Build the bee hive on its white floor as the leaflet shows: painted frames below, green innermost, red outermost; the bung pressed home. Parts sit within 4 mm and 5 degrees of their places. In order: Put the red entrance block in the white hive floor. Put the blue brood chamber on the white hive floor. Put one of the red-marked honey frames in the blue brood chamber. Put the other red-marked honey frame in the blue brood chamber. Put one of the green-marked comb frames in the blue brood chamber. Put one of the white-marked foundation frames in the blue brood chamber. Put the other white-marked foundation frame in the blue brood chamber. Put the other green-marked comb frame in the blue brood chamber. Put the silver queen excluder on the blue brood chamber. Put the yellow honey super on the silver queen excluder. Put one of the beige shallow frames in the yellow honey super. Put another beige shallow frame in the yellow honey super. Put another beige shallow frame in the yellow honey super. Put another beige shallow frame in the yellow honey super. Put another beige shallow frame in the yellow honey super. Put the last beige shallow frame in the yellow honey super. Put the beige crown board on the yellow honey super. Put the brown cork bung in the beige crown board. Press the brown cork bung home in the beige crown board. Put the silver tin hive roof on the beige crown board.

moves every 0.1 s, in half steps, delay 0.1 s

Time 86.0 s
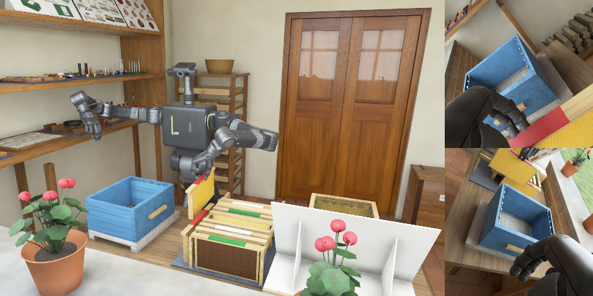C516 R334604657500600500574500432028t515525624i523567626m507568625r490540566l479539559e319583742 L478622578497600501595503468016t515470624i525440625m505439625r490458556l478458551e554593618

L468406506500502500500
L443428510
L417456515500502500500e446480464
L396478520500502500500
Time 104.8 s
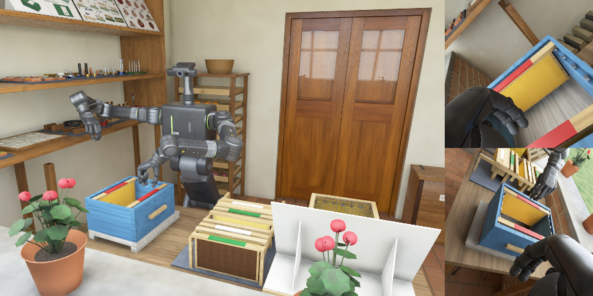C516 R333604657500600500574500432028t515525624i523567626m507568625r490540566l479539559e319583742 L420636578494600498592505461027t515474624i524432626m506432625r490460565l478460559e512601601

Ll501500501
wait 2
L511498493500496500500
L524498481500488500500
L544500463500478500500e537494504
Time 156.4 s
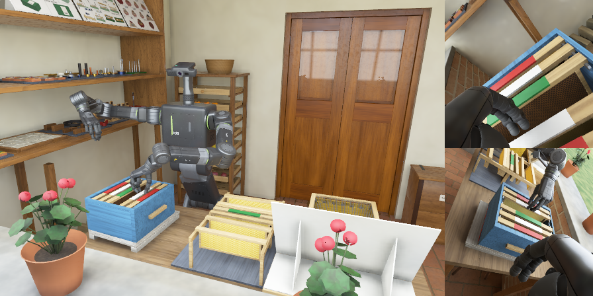C516 R333604657500600500574500432028t515525624i523567626m507568625r490540566l479539559e319583742 L411643579493600501593507464025t514474624i524433626m506433626r490458557l478459552e503609603

L502458502r500501507l501501506
L502466502r500501505
Ll501500504
Lr500500502
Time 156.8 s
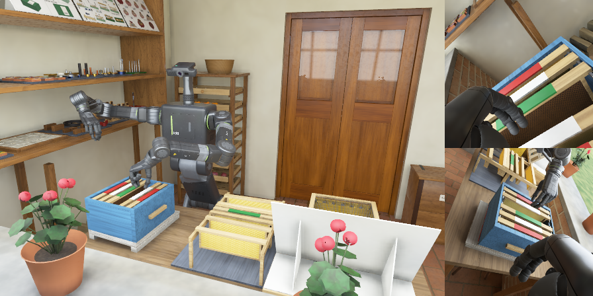C516 R333604657500600500574500432028t515525624i523567626m507568625r490540566l479539559e319583742 L411637579493600501593507464027t514474624i523432625m506432626r490460564l479461558e503607602

Lr500500501
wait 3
L504500500
hold
hold
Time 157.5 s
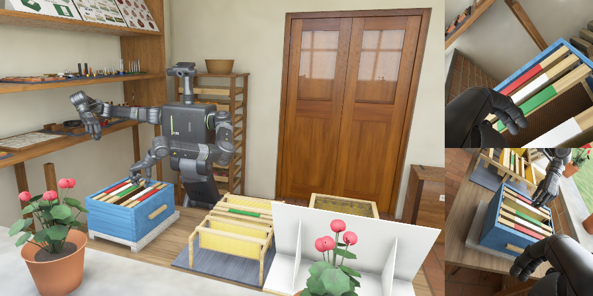C516 R333604657500600500574500433028t515525624i523567626m507568625r490540566l479539559e319583742 L411637579493600501593507464027t514474624i523432625m506432626r490460566l479461560e503607602

hold
L516498500500494500500
L532498498502488500500e536498500
L560498493502478498500e565498503
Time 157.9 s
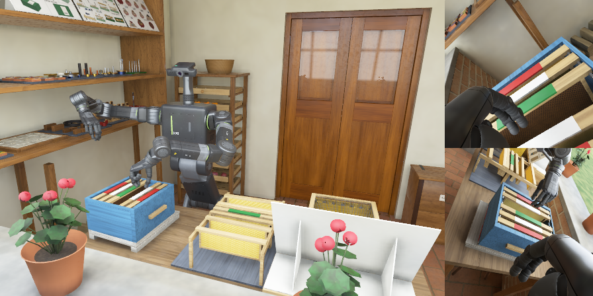C516 R333604657500600500574500432028t515525624i523567626m507568625r490540566l479539559e319583742 L414637579494600501594506468027t514474624i523432625m506432626r490460566l479461560e506607602

L581500489504470496500e583496507
L599500487503464494500
L603500487503460494500
L603500487503460494500
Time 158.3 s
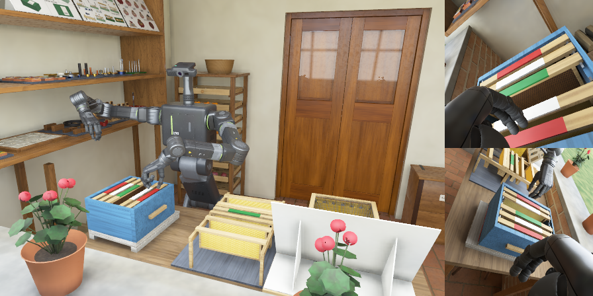C516 R334604657500600500574500433028t515525624i523567626m507568625r490540566l479539559e319583742 L431638577497600502599503489027t514474624i523432625m506432626r490460566l479461560e523606605

L603500487503460494500
L603500487503460494500
L603502487503460494500
L603504487503460494500
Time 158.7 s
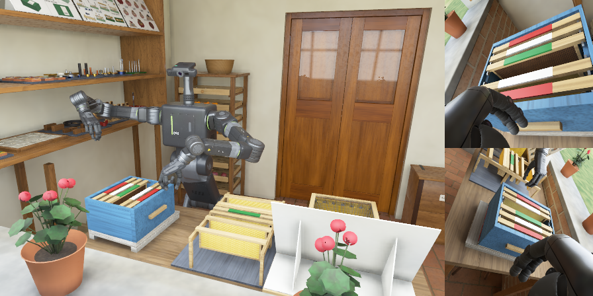C516 R333604657500600500574500432028t515525624i523567626m507568625r490540566l479539559e319583742 L450638574500600504599499517027t514474624i523432625m506432626r490460566l479461560e540605611

L603508487503460494500
L603510487503460494500
L605512486503460494500e570474549
L603512485503460494500e566468549
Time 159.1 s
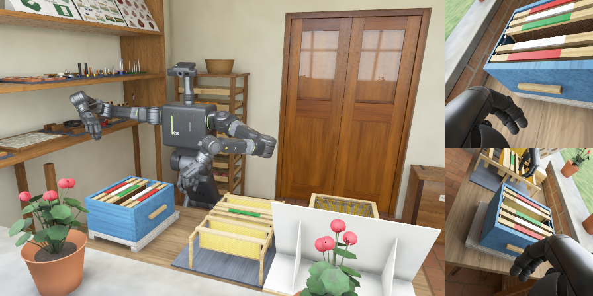C516 R334604657500600500574500432028t515525624i523567626m507568625r490540566l479539559e319583742 L470640572503600506591495542027t514474624i523432625m506432626r490460566l479461560e555601620

L603514485503460494500e560470550
L603514485503460494500
L603514487503460494500
L603512487503460494500
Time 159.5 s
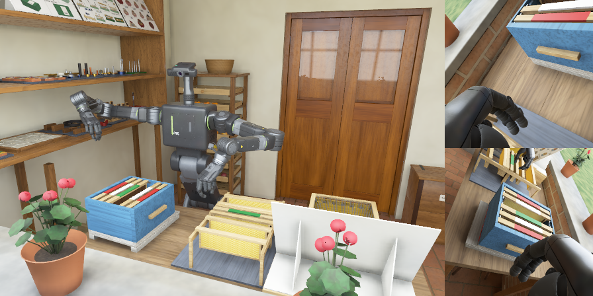C516 R334604657500600500574500432028t515525624i523567626m507568625r490540566l479539559e319583742 L490643569504599509576491565027t514474624i523432625m506432626r490460566l479461560e565596630

L603514485503460494500
L603512485503460494500
L603514485503460494500
L599514485503462494500
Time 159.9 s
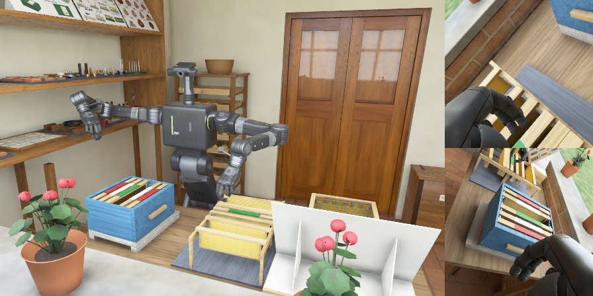C516 R334604657500600500574500432028t515525624i523567626m507568625r490540566l479539559e319583742 L510646567505599513555486582027t514474624i523432625m506432626r490460566l479461560e572591639

L595516485503464494500
L581522489503468494500
L561528491502476496500
L534528496502486498500
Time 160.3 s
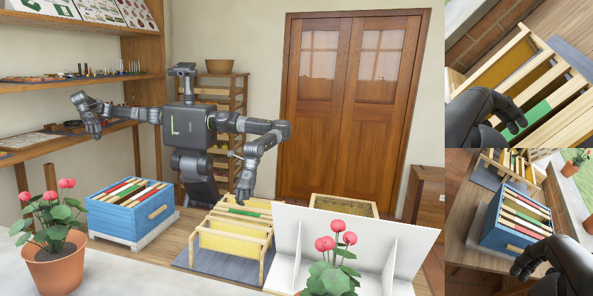C516 R334604657500600500574500432028t515525624i523567626m507568625r490540566l479539559e319583742 L526650565505599516536483592027t514474624i523432625m506432626r490460566l479461560e575588644

L514524498500494498500
hold
hold
hold
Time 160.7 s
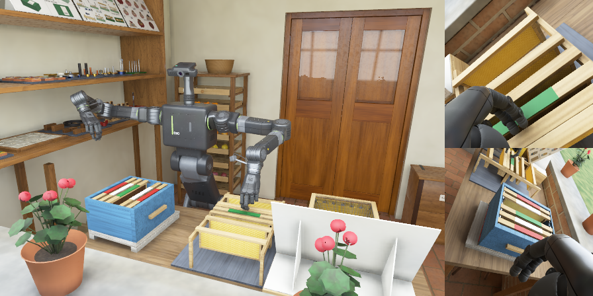C516 R334604657500600500574500432028t515525624i523567626m507568625r490540566l479539559e319583742 L528653564506598516533483593027t514474624i523432625m506432626r490460566l479461560e575588644

hold
hold
L498500498
L496500498
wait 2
